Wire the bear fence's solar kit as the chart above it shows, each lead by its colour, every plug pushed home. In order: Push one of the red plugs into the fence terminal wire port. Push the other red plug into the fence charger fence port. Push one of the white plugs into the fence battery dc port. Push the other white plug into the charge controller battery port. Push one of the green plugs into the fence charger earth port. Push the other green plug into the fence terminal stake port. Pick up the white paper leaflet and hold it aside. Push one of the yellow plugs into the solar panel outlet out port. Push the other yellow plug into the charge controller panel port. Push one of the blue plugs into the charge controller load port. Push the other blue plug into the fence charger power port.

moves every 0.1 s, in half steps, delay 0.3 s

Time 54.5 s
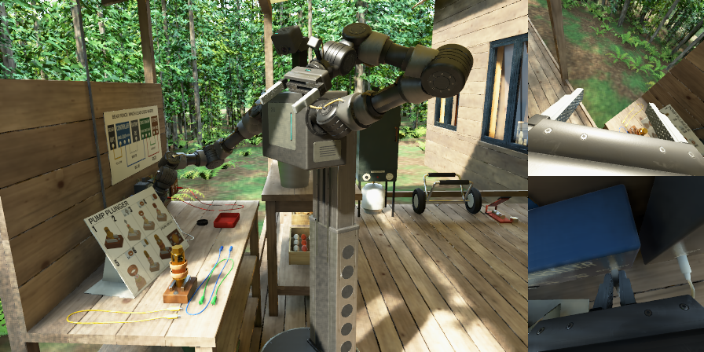C513 R361635665448585505508499600012e434578714 L507507476427550452439485578110e611490488

R502514498498500498500
R496516498498500500500
R488516500
R480516501
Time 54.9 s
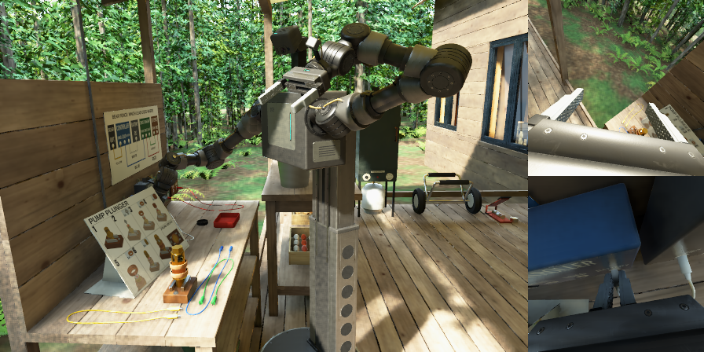C513 R362636665447585505508499600012e434578714 L507507476427550452439485578110e611490488

R478516501
R480516501
R490516500498500500500
R502516500
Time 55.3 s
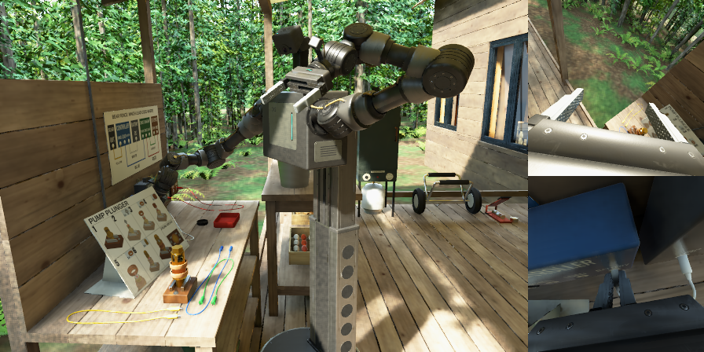C513 R362636665447585505508499600012e434578715 L509507476427549453439485578110e611490488

R506516498
R508514498
R508514496
hold
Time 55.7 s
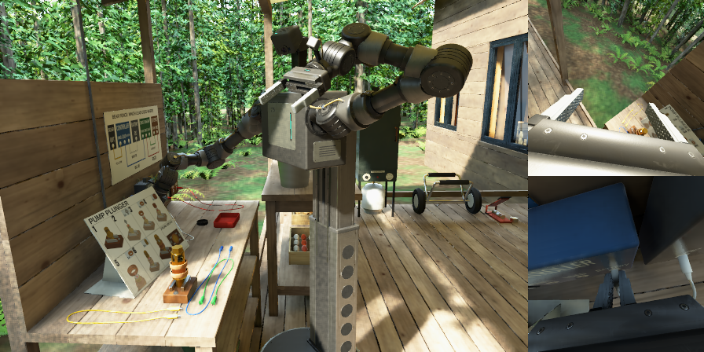C513 R362636665447585504508500600012e435578715 L508507476427550453439485578110e611490488

R508514498 L498500500
hold
hold
R508514498500498496514
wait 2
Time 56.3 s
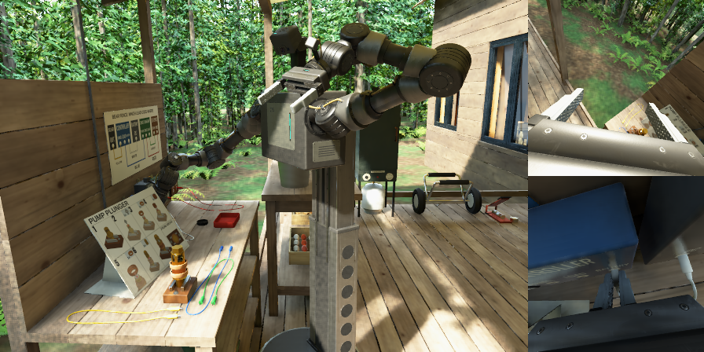C513 R362636665446584504508500600012e435578716 L507507476427550452439485578110e611490488

hold
R508492498500500498500 L500500500
R520480495
R540464492500498500500 L502500500
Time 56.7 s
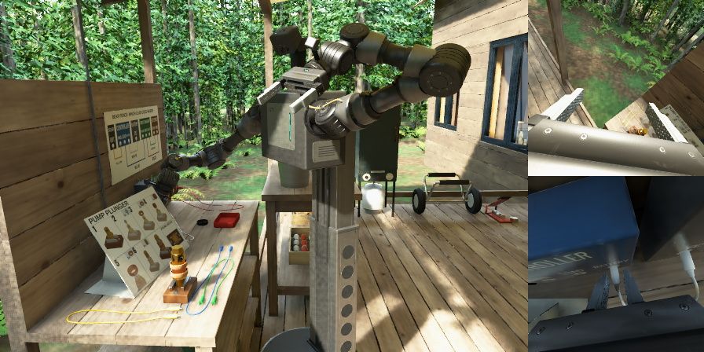C513 R363637665446584504508500600026e436579716 L507507476427550452439486578110e611490488

R560454490500496500500e498494504
R581448485500490502493e483464519
R597452478498480502500e470430537
R609464474498474502500e466416543
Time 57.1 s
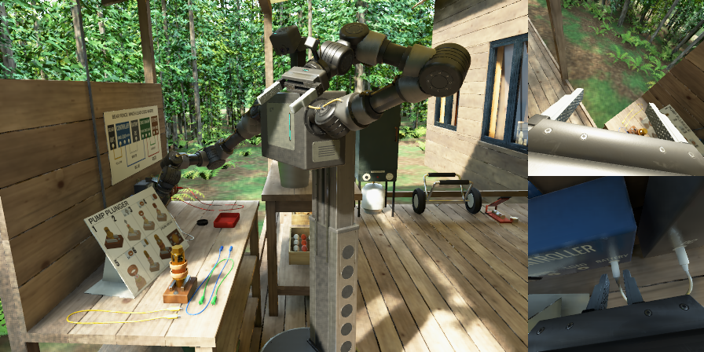C513 R366634664447585504507500600026e436579716 L507507476427550452439486578110e611490488

R615474473498472502500e469420531
R613478471498472504500e467428513
R603482468498472504500e460434490
R593486466498474504500e447432466
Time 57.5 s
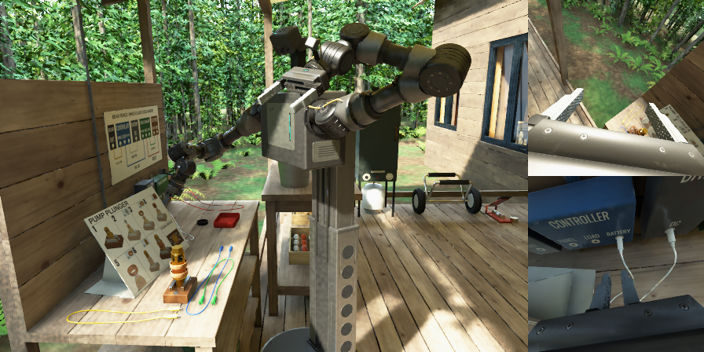C513 R384625660445583496496501600019e432569722 L507507476427550452439486578110e611490488

R580490463498476502500e442432442
R568492459498478500500e439434415
R562496454498480500500e433432381
R556498450500480500500e430428341
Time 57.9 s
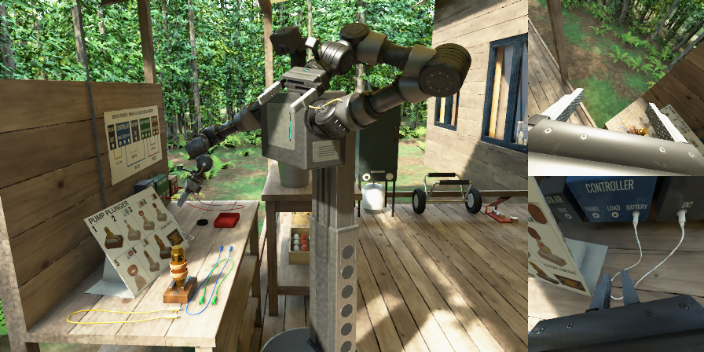C513 R404621653443581485477502597019e424555721 L507507476427550452439486578110e611490488

R555502438500476500500e444424298
R551504426500474500500e469430271
R546510410500472500500e493458326
R540514396502472500500e501500420
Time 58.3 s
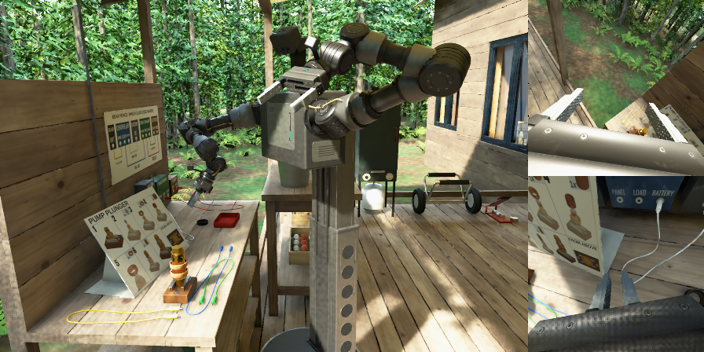C513 R417620645446580475463504593019e411542699 L507507476427550452439486578110e611490488

R537522385502470498500e508542498
R535524383500470498500e509568524
R531526383498468500500e513580527
R529520381496470502500e516570511
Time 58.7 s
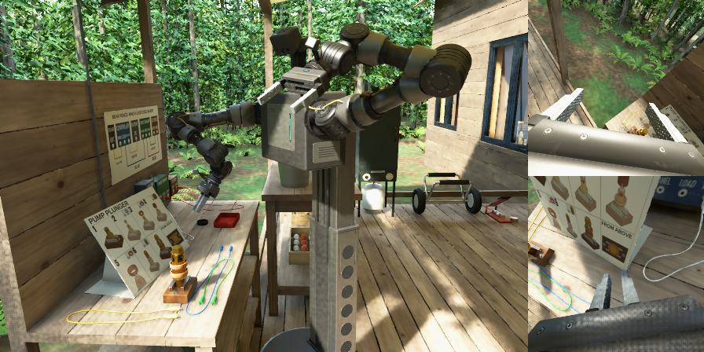C513 R426621627451580466447503585019e408535667 L507507475427550453439485578110e611490488

R531520377496470502500e516558493
R531520375496470502500e517544475
R531522379496468502500
R529522381496468502500
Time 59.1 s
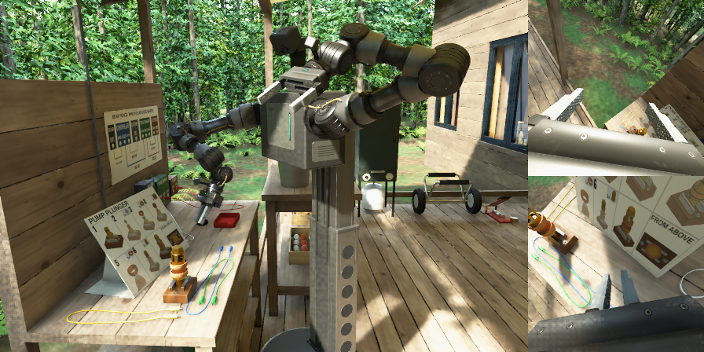C513 R432626608458580458432503574019e410547668 L507507476427550452439486578110e611490488

R529520381496468502500
R529520379496470502500e521508425
R529522379496470502500
R531522379496470502500
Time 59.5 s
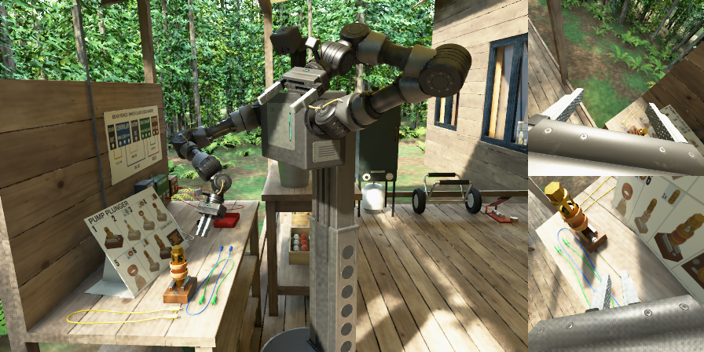C513 R438631584466579449419503559019e414555660 L507507476427550453439485578110e611490488

R529524383496472502500
R526524389498474502500
R520526407498478502500
R513526424498478502500
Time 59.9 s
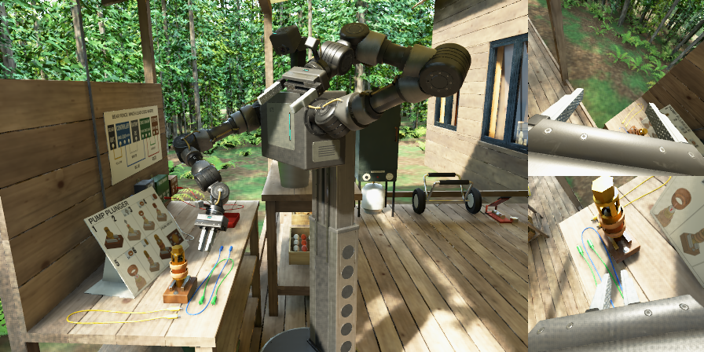C513 R444636557478577441408503539019e419556645 L507507476427550452439486578110e611490488

R506524450498482502500
R501518470498486502500
R500510488
hold
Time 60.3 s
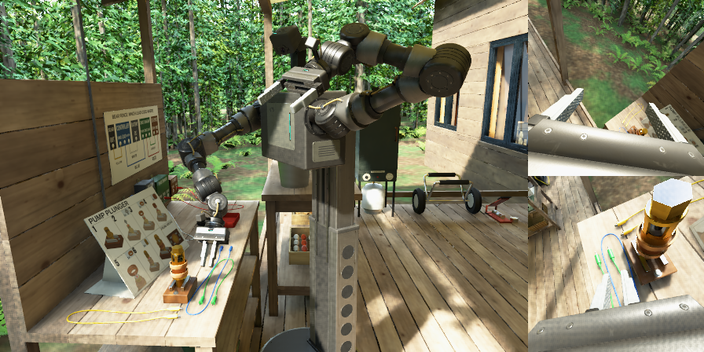C513 R449641538486576437403502523019e426559631 L507507476427550452439486578110e611490488

hold
hold
hold
hold
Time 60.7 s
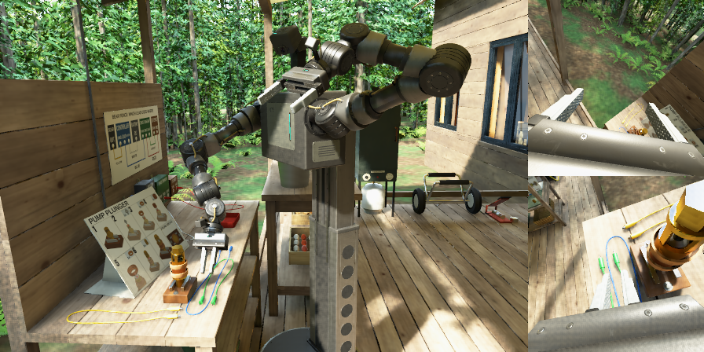C513 R449643534490576436401501517019e429560628 L507507476427550452439486578110e611490488

hold
R498500502
R500502504
hold
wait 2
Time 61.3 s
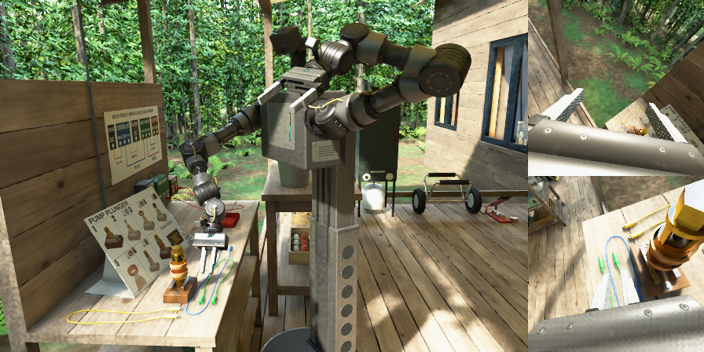C513 R449643534490576435402501517019e429560629 L507507476427550453439485578110e611490488

B499500503
B499500515
R500498500 B500500530
R502498498 Le508494508 B501500538
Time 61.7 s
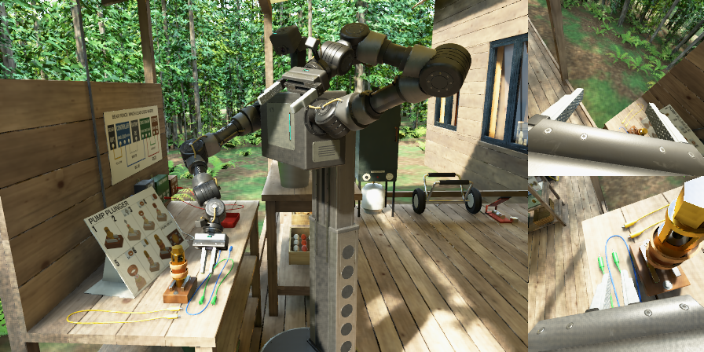C513 R449643534490576435402501517019e428560629 L507507476427550453439485578110e611490488

L506500496 B500500531
L502500498
Le494506492
hold
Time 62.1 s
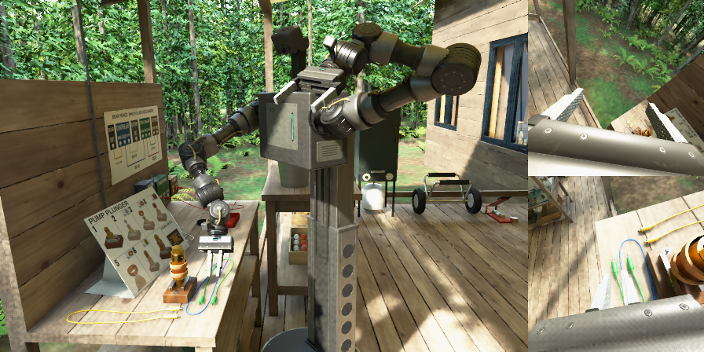C513 R457643526495576435400501509019e429560621 L520507473432550446433486572110e621489493

L492500504
hold
hold
hold
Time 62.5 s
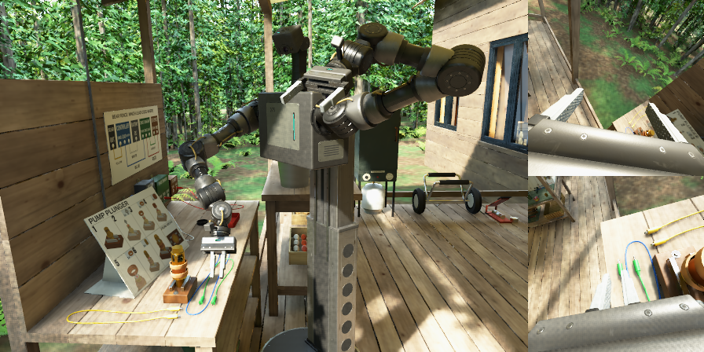C513 R459643525496576435400501508019e429560617 L522507473432550446432485572110e624490495

hold
hold
R498500502
hold
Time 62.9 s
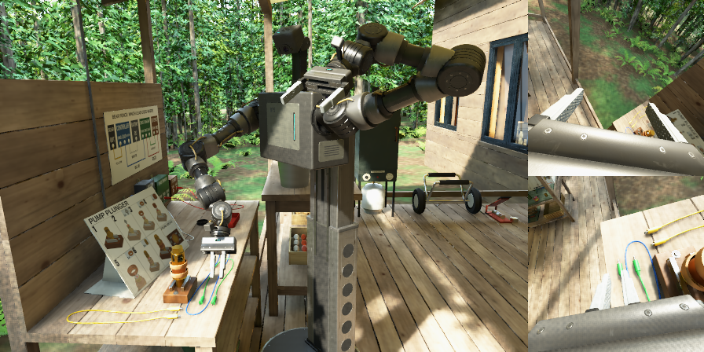C513 R459643525496576435400501508019e429560618 L522507473432550446432485572110e624490495

R500502496
R499508486
R497518474
R496528460
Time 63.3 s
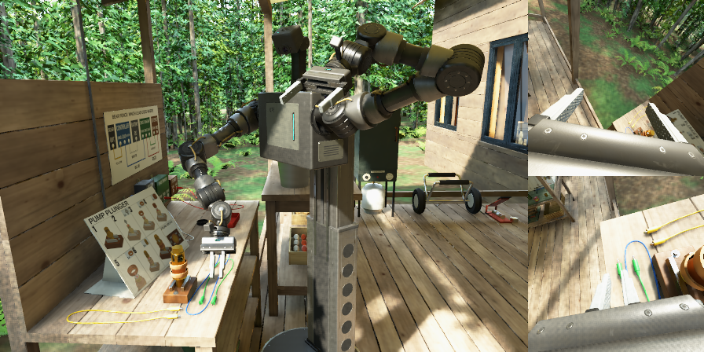C513 R458643526496576435400502508019e429560618 L522507473432550446432486572110e624490495

R494534450500500502500
R492540444
R492540446500502502500
R494538452
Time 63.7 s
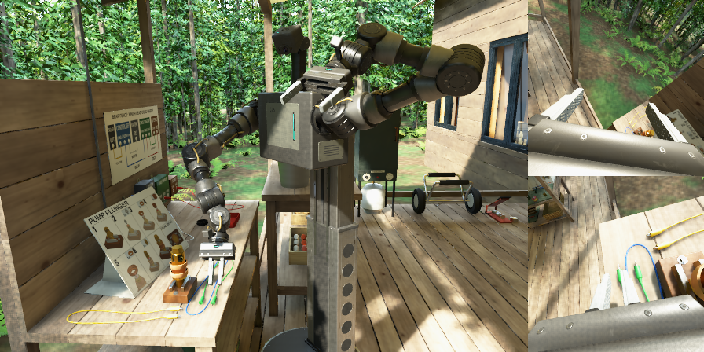C513 R458647519496576435400501508019e433562615 L522507473432550446432486572110e624490495

R496534460
R497526474
R499518484
hold
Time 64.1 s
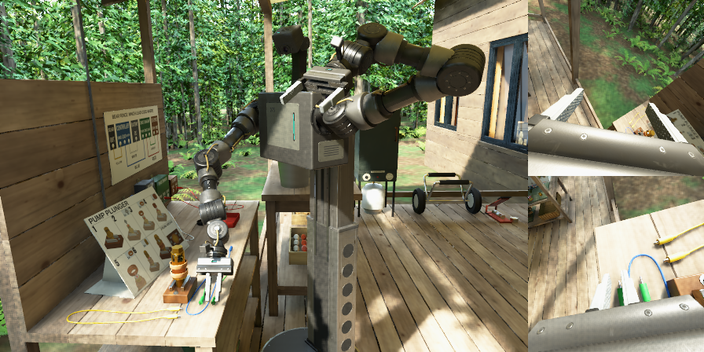C513 R457655510495576435400501508019e445567607 L522507473432550446432486572110e624490495

R500504500
R500502510
R501502520
R501502528
